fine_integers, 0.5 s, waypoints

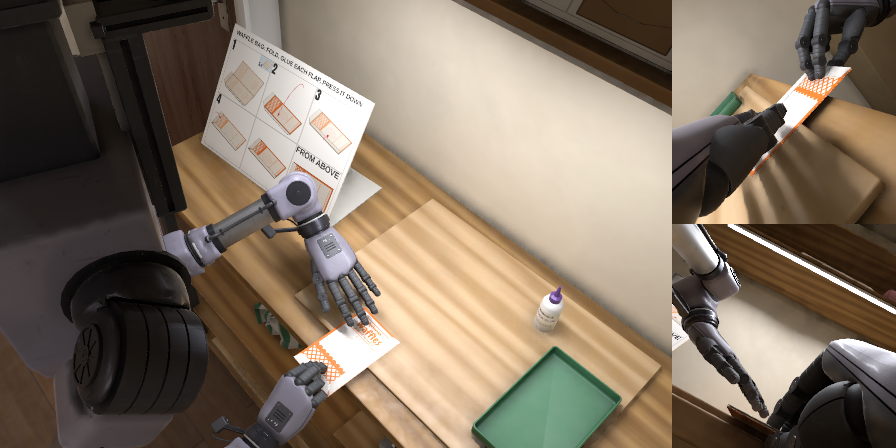R 267 -42 12, 79 47 -40, 39 12 91, 0, tips 15 38 124, 21 53 126, 5 54 126, -12 41 58, -27 38 53. L 364 106 2, 14 -15 -98, -12 98 -17, 28, tips 56 -103 74, 30 -141 99, 5 -151 104, -20 -145 98, -44 -120 88. Base. Camera 100 -573 1033, 24 62 -75, 93 -37 0
26674,-4157,1236,12216,19255,13427,11,1469,3848,12434,2089,5275,12574,500,5444,12607,-1159,4126,5775,-2734,3843,5325,36400,10599,218,-2010,29950,-2437,2776,5583,-10350,7416,3005,-14119,9884,500,-15132,10429,-2011,-14478,9756,-4376,-11986,8832,0,0,0

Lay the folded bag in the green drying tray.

27604,-4523,5236,12155,19458,13473,0,1604,4871,12096,2008,4578,12312,500,4799,12267,-1169,4305,5519,-2753,4018,5065,34876,17647,5718,-1989,29971,-2393,2976,5592,-10347,7413,3010,-14260,9746,500,-15271,10279,-1973,-14420,9708,-4435,-12211,8525,-45,-2,4
